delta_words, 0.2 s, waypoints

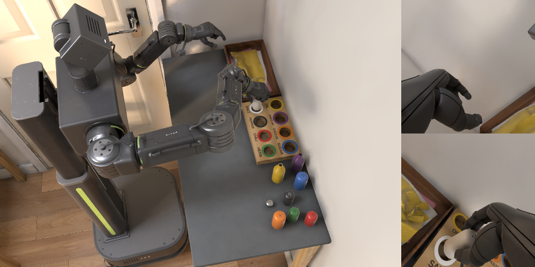R 137 1224 894, 5 100 1, 98 -5 17, 28, tips 11 17 105, 20 56 105, 5 59 106, -9 36 47, -18 35 43. L 0 1115 1086, 60 79 12, -77 62 -15, 17, tips 12 -19 105, 13 -61 106, 5 -36 62, -8 -34 55, -18 -33 50. Base. Camera 1311, -5 85 52, 100 6 0

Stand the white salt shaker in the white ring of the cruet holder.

R left 1 down 5 away 2 tipaway 0 close 15t500516497i499493498m500491497r500500500l500500500 L right 0 open 1t500500500i500499501m500500499r500500499l500500499 B500500500
